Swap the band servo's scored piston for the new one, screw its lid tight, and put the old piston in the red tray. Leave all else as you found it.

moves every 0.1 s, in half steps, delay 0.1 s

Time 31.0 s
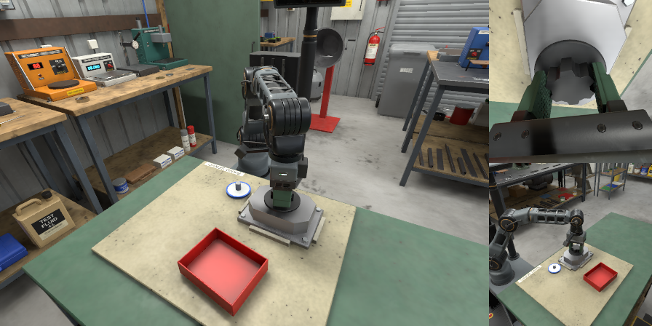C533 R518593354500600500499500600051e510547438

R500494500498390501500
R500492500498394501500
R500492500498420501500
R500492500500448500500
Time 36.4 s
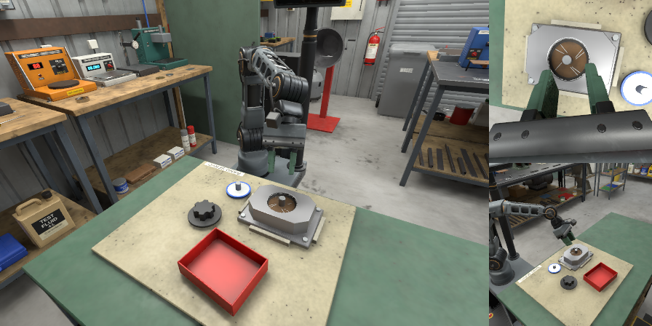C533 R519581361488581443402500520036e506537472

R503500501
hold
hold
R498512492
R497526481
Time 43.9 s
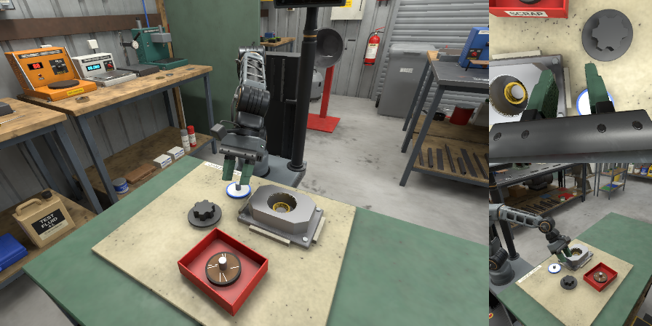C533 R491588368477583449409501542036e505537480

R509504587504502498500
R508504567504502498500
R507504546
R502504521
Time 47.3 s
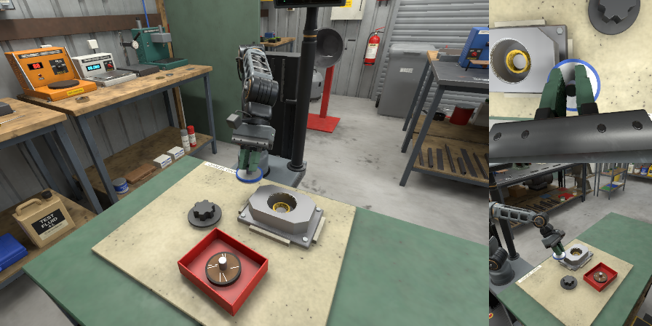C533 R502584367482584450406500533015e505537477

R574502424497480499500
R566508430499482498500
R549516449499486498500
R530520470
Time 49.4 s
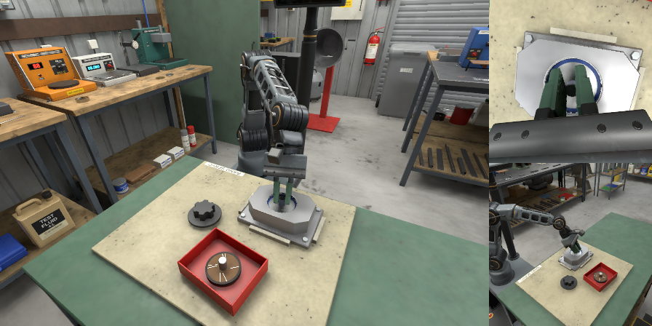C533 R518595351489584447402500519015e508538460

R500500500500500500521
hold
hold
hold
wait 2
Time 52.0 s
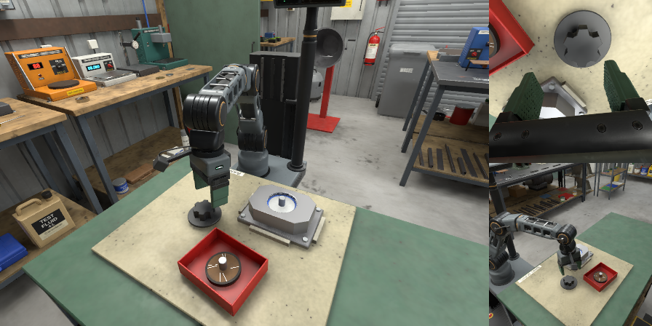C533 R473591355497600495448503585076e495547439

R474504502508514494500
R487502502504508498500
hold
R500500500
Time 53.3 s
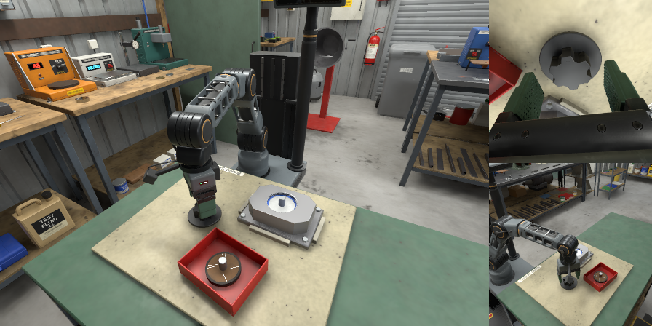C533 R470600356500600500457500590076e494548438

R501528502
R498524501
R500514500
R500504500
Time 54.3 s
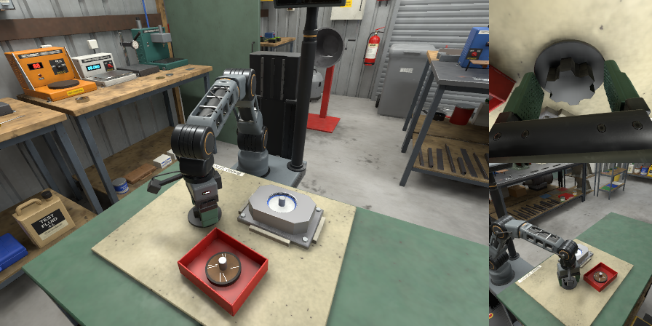C533 R470606357500600500457500590068e494548438

R500500500500500500460
R500500500500500500460
R500500500500500500490
R500500500500500500490
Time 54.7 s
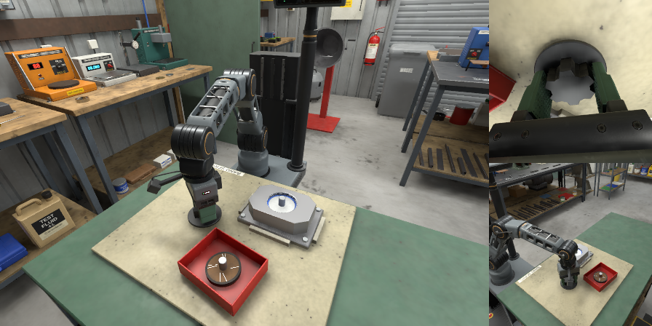C533 R470606357500600500457500590051e494548438

R500500500500500500490
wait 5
R500482500
R500460500
R500432500500500500500
R504418500500498500500
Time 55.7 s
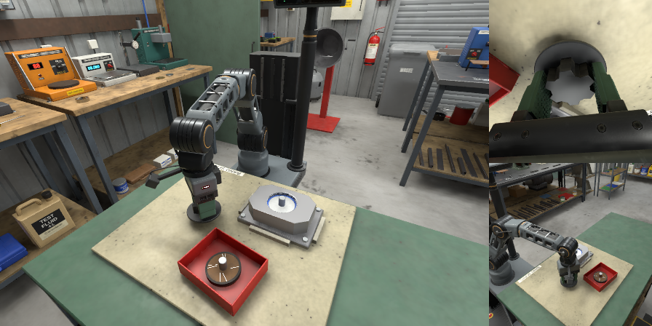C533 R470598356500600500457500590051e494548438

R520426499500490500500
R538446499500482500500
R551470499500474500500
R559488498500466500500
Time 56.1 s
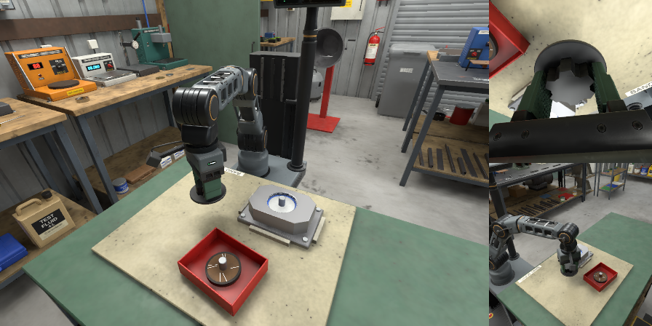C533 R477586356500600500446500584051e496548438

R564498498502464499500
R565500497502464499500
R566498499500466500500
R566498499499466498500
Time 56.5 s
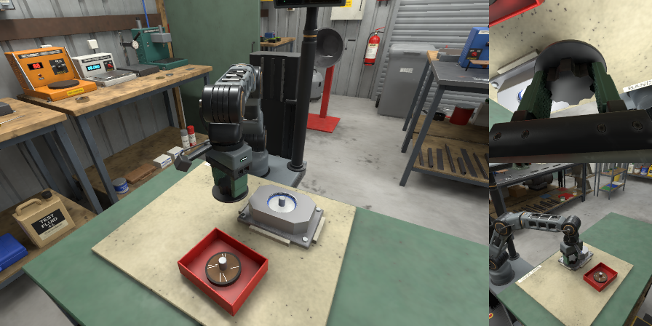C533 R491586355500600500425499567051e501547439

R566498499499464498500
R565500497500464500500
R568498498500466500500
R565500497500466500500
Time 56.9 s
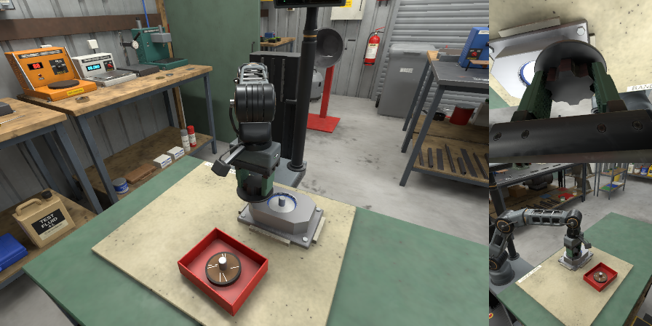C533 R506586355500600500411500545051e506547439

R561502497500466500500
R555508498500470500500
R538514499499480498500
R519518502499490498500
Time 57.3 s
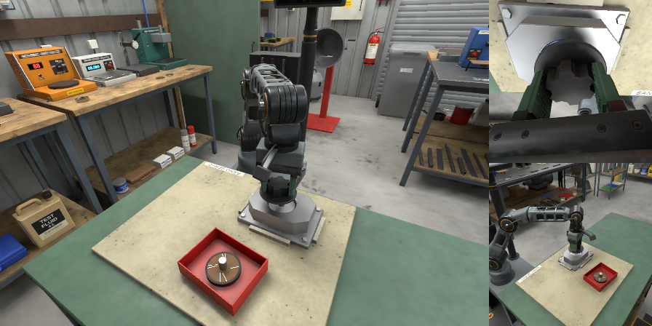C533 R517587354500600500403500526051e509547438

R507512501
hold
hold
hold
R498506501
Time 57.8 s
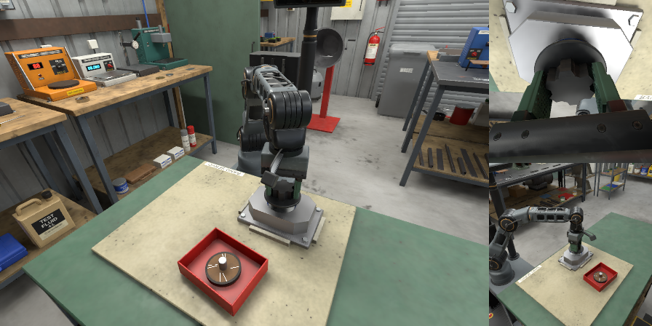C533 R518589354500600500403500523051e510547438

R498514501
R499516498
R500514500500506500500
R500508500500542500500
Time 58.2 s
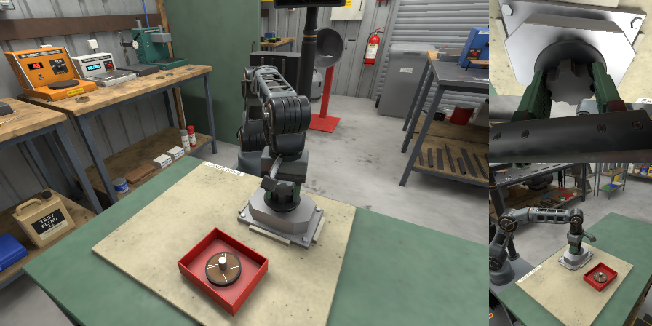C533 R518593354500600500403500525051e509547438

R498502501500582500500
R498502501500604500500
R498502501500610500500
R498502501500612500500
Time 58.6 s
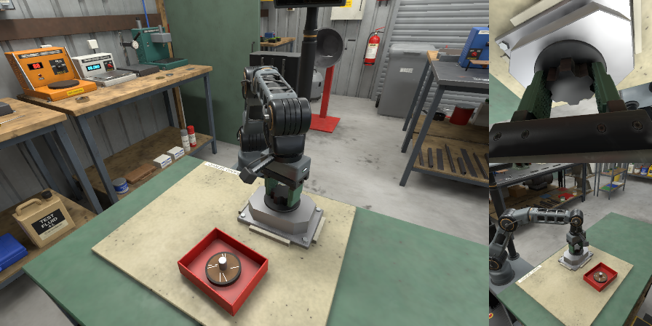C533 R518593354500600500442500581051e510547438

R498502501500612500500
R498502501500612500500
R498502501500612500500
R498502501500614500500
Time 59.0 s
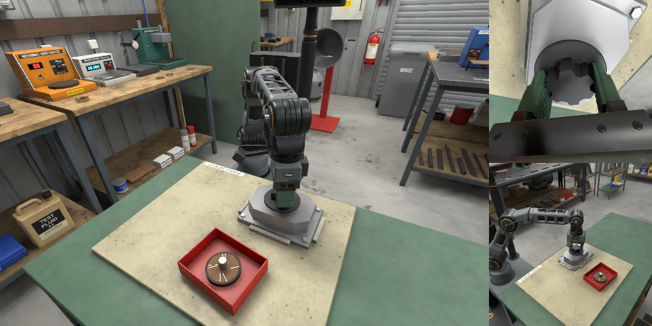C533 R518593354500600500511500599051e510547438

R498502501500614500500
R498502501500612500500
R498502501500612500500
R498502501500612500500
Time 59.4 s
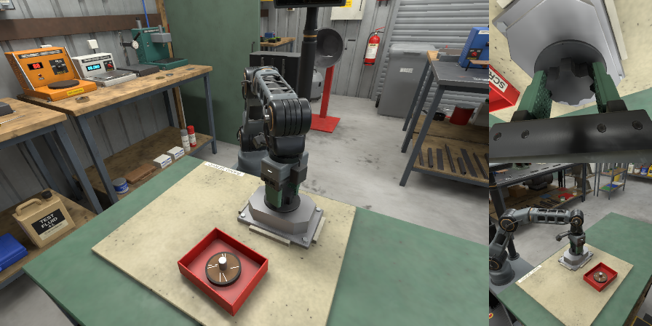C533 R518593354500600500587500550051e510547438

R498502501500614500500
R498502501500614500500
R499502503500612500500
R499502503500614500500
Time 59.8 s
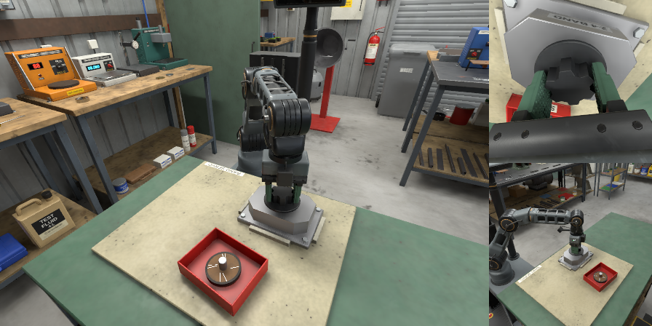C533 R518593354500600500595500468051e510547438

R499502503500612500500
R499502503500612500500
R499502503500612500500
R499502503500612500500
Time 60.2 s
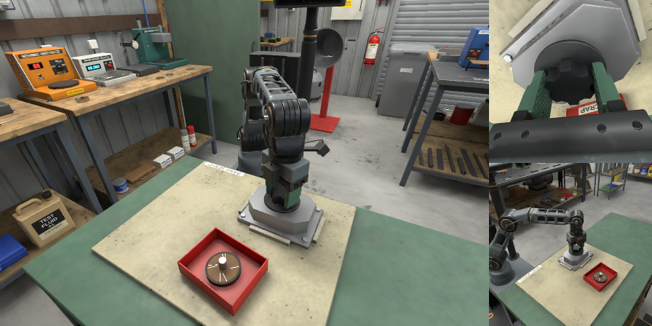C533 R518593354500600500540500408051e509547438

R499502503500614500500
R499502503500614500500
R501502502500612500500
R500502500500612500500
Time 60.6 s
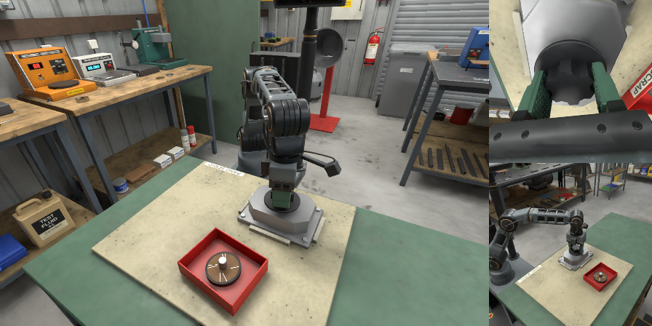C533 R518593354500600500459500409051e509547438

R500502500500612500500
R500500500500604500500
R500500500500590500500
R500500500500554500500
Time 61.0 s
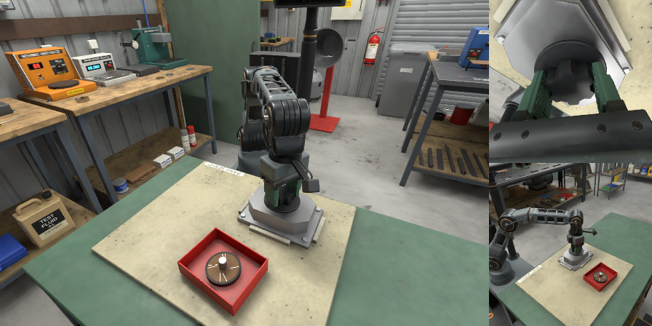C533 R518593354500600500407500463051e509547438

hold
hold
R500500500500500500500
R500502500500500500514
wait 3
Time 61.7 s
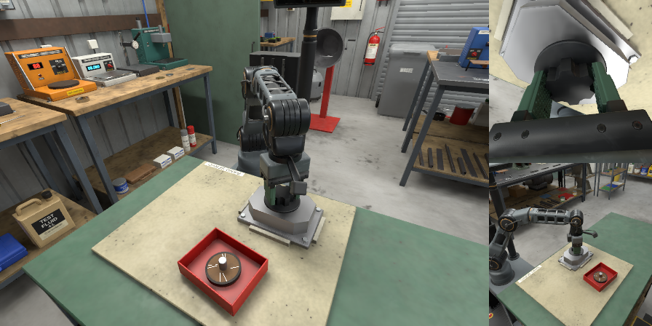C533 R518593354500600500404500470051e509547438

hold
hold
R498500501500494500500
R500500500500462500500
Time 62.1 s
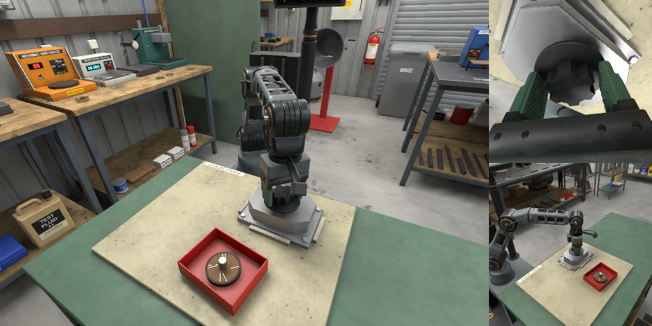C533 R518594354500600500405500469065e509547438

R500498500500424500500
R500498500500400500500
R500500500500392500500
R500500500500388500500
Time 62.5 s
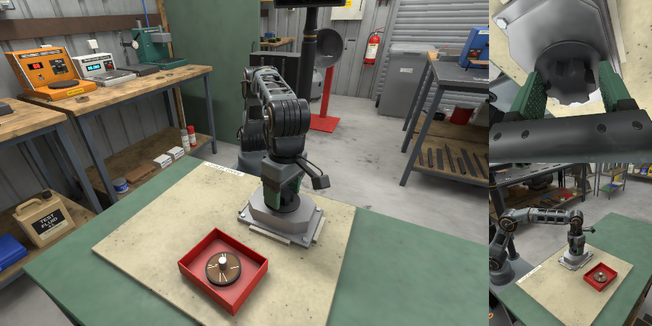C533 R518593354500600500445500417065e509547438

R500500500500388500500
R498498501500388500500
R500498500500388500500
R500500500500386500500
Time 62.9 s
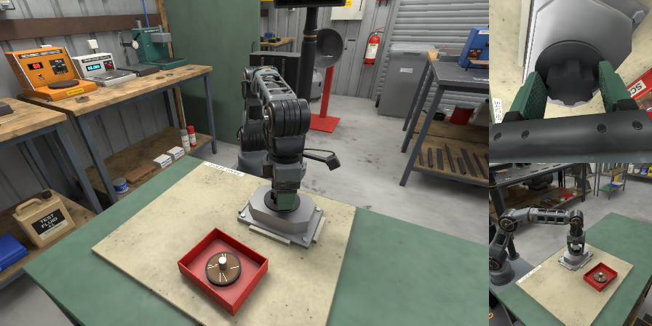C533 R518593354500600500525500403065e509547438

R500500500500388500500
R500500500500388500500
R500498500500388500500
R500500500500388500500
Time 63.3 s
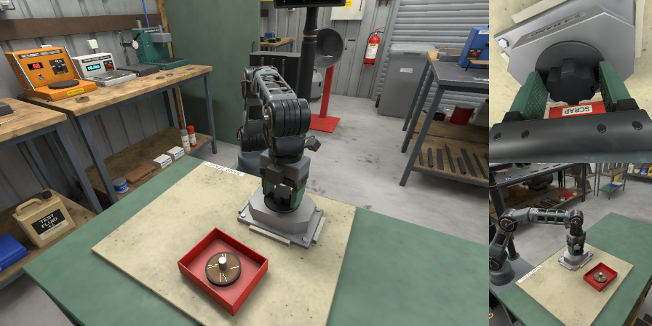C533 R518593354500600500589500454065e509547438

R500500500500388500500
R500500500500388500500
R500498500500388500500
R500498500500386500500
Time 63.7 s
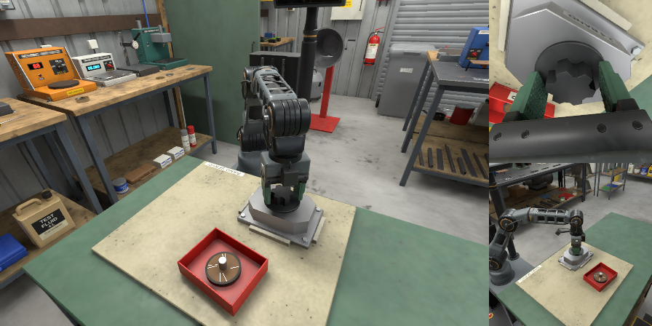C533 R518593354500600500594500535065e509547438

R500500500500386500500
R498500501500388500500
R498500501500388500500
R500498500500388500500
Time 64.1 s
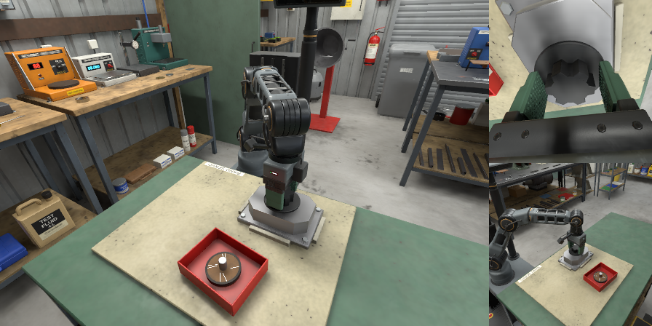C533 R518593354500600500536500593065e509547438

R500500500500388500500
R500500500500388500500
R500500500500390500500
R500498500500402500500
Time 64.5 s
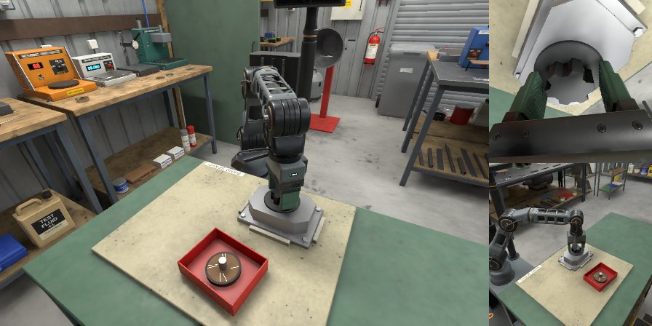C533 R518593354500600500456500590065e509547438

R500500500500424500500
R500500500500456500500
hold
hold
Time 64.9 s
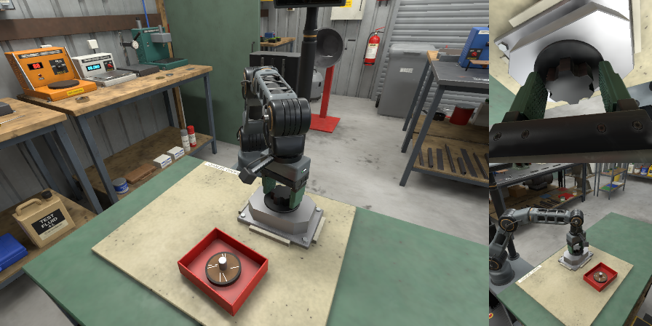C533 R518593354500600501426500568065e510547438

R500500500500500500460
R500500500500500500460
R500500500500500500460
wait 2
R498500501500502500460
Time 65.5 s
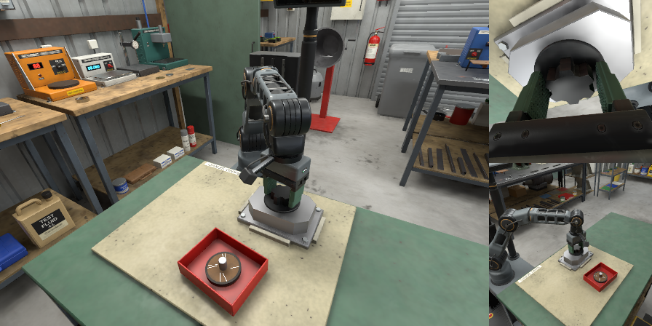C533 R518593354500600501426500568051e510547438

R498500501500500500460
R498500501500500500490
R498500501500508500490
R498500501500546500490
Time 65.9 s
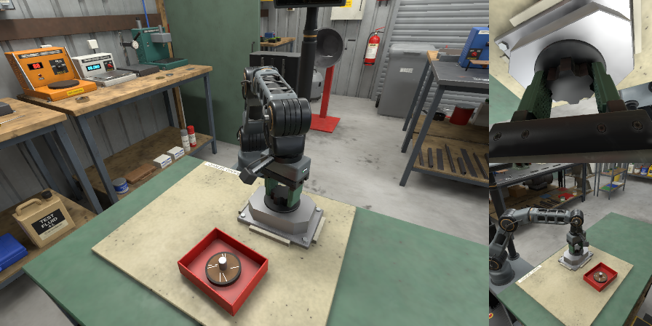C533 R518593354500600500428500569051e510547438

R498500501500588500500
R498500501500610500500
R498500501500614500500
R498500501500614500500
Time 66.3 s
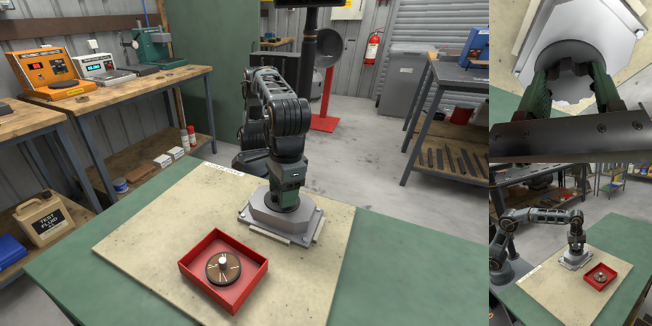C533 R518593354500600500492500600051e509547438

R498500501500614500500
R498500501500614500500
R498500501500614500500
R498500501501614502500
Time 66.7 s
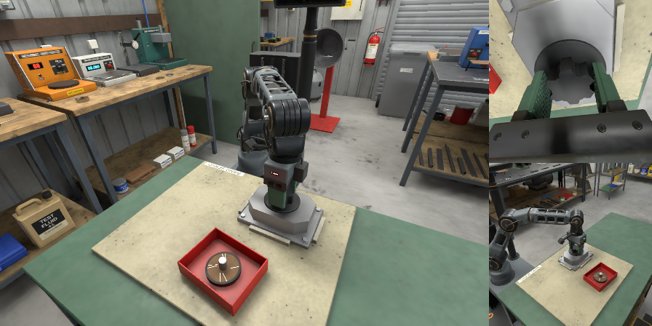C533 R518593354501600500569499572051e509547438

R498500501501614502500
R499500503501614502500
R499500503501612502500
R499500503501612502500
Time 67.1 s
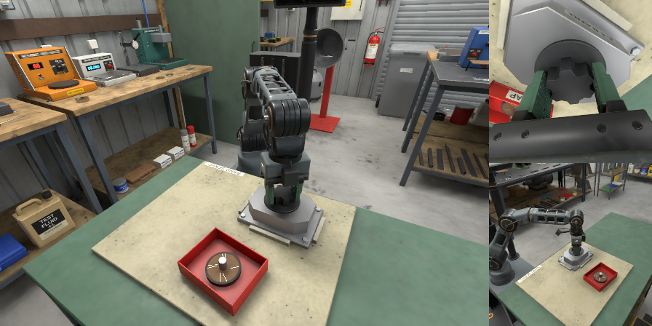C533 R518593354500600500600500496051e509547438

R499500503501612502500
R499500503500612500500
R499500503500612500500
R499500503500612500500
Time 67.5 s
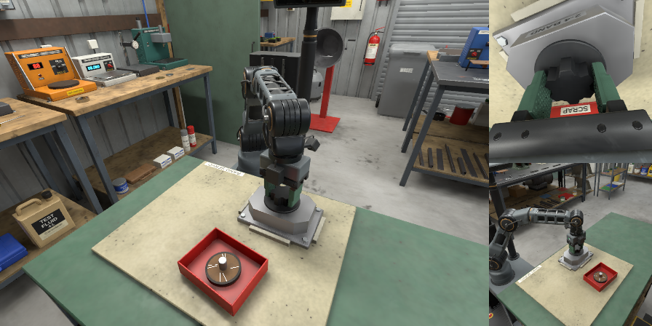C533 R518593354500600500564500423051e509547438

R499500503500604500500
R499498503500566500500
R501498502500524500500
hold
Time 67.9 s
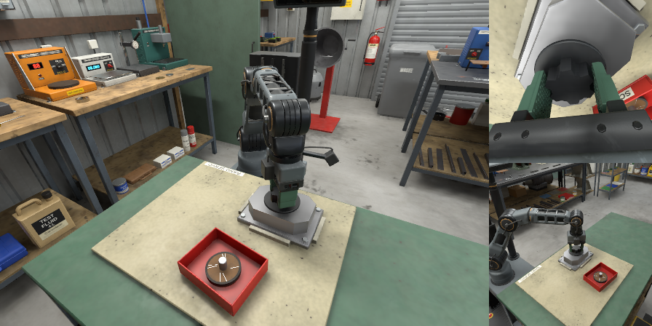C533 R518593354500600500519500402051e509547438

hold
R501498502500500500514
hold
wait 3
R500500500
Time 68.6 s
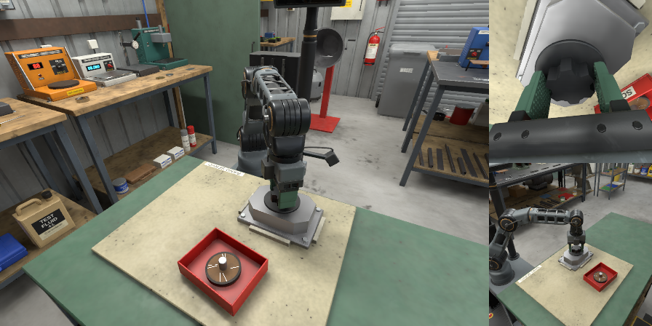C533 R518593354500600500519500402064e509547439

R500500500502492499500
R500500500502452499500
R499500498500410500500
R498500501500392500500
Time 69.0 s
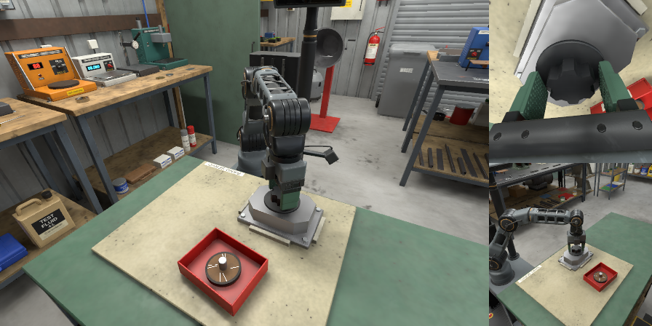C533 R518593354500600501542500409065e509547438

R498500501500388500500
R500500500500388500500
R500500500500388500500
R500500500500388500500
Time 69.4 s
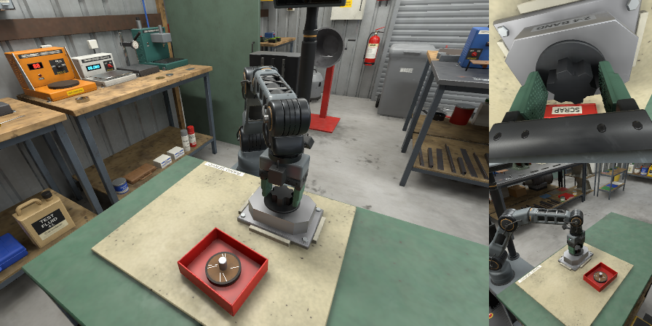C533 R518593354500600500595500469065e510547438

R500500500500388500500
R500500500500388500500
R500500500500386500500
R500500500500386500500
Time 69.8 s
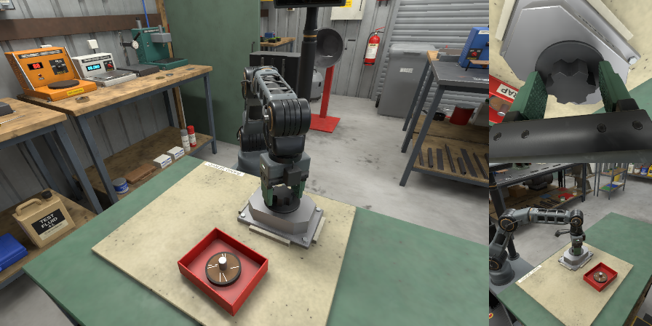C533 R518593354500600500587500550065e509547438

R500500500500388500500
R500500500500388500500
R500500500500388500500
R500500500500388500500
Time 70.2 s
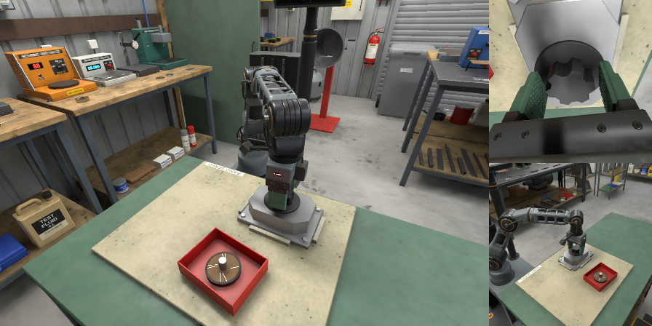C533 R518593354500600500520500598065e509547438

R500500500500388500500
R500498500500388500500
R500498500500388500500
R500500500500386500500
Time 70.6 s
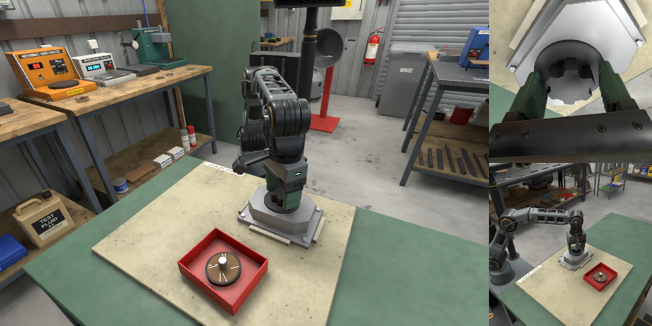C533 R518593354500600500441500581065e510547438

R500500500500394500500
R500500500500434500500
hold
hold
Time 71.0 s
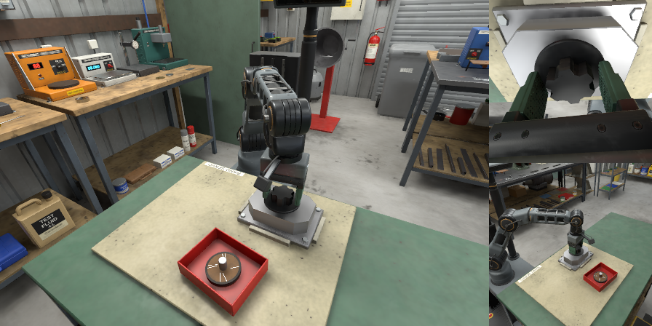C533 R518593354500600500406500534065e510547438

R498500501500500500460
R498500501500500500460
R500500500500500500460
hold
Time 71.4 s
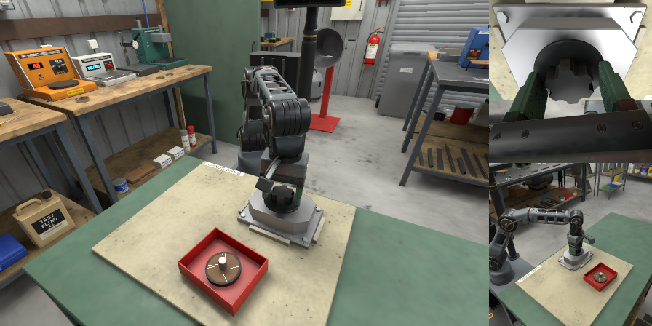C533 R518593354500600500405500532056e509547438

R500500500500500500460
R498500501500500500490
R498500501500508500490
R498500501500546500490
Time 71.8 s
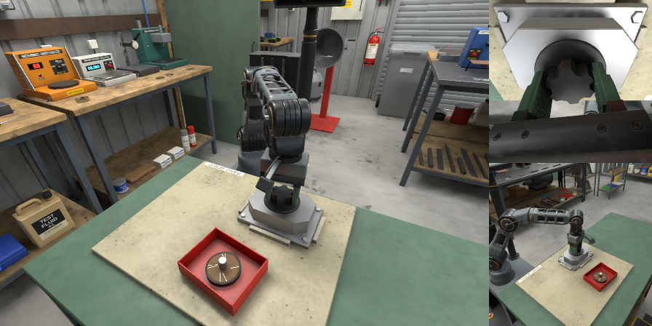C533 R518593354500600500405500533051e510547438

R498500501500588500500
R498500501500610500500
R498500501500614500500
R498500501500614500500
